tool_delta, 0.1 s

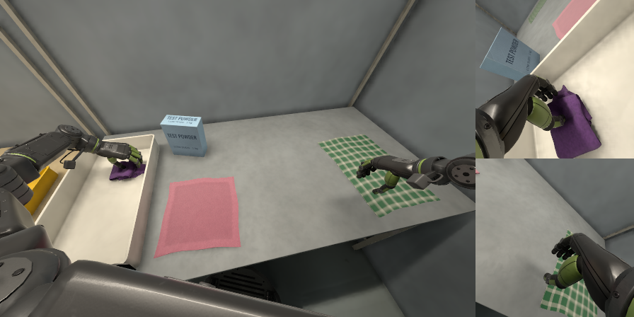R 430 443 283, 1 100 0, -27 0 96, 46, tips 15 16 124, 21 78 126, 4 77 125, -13 78 122, -28 80 109. L -475 551 440, -2 99 13, -98 0 -20, 46, tips 15 -16 124, 21 -77 125, 4 -78 125, -13 -78 122, -28 -80 109. Base. Head 10 49. Camera 1415, 0 75 66, 100 0 0

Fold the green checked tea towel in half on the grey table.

R500500500500500500501t500500500i500500500l500500500 L500494496t500500500i500500500m500499500r500500500l500501499 B500500500 E499500
